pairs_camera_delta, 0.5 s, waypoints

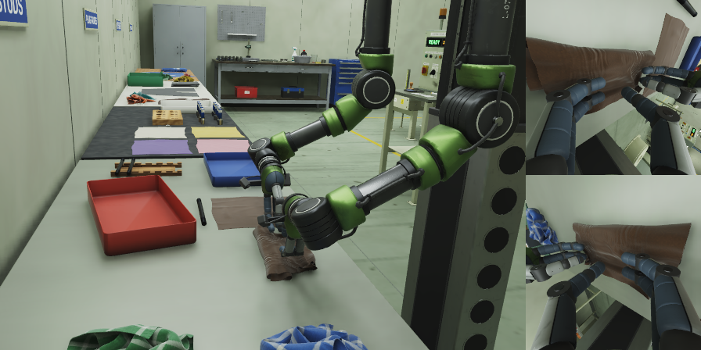R 36 120 1139, 9 92 -39, -16 40 90, 23, tips 0 -21 146, 12 20 147, -12 19 147. L 55 148 1047, -15 54 83, -11 -84 53, 22, tips 0 20 145, 12 -19 146, -12 -19 147. Base. Camera 1316, 4 -96 -29

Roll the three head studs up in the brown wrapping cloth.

R: position x=-6 y=+8 z=+1 rotation rx=-1.4 ry=-0.1 rz=-0.2 grip=+1 thumb thumb_x=+0 thumb_y=+0 thumb_z=+0 index index_x=+0 index_y=+1 index_z=-1 middle middle_x=+0 middle_y=+0 middle_z=+0 | L: position x=-6 y=+8 z=+1 rotation rx=+1.4 ry=-0.1 rz=+0.4 grip=+1 thumb thumb_x=+0 thumb_y=+0 thumb_z=+0 index index_x=+0 index_y=-1 index_z=+0 middle middle_x=+0 middle_y=+0 middle_z=+0 | base forward=+0 left=+0 turn_left=+0.0
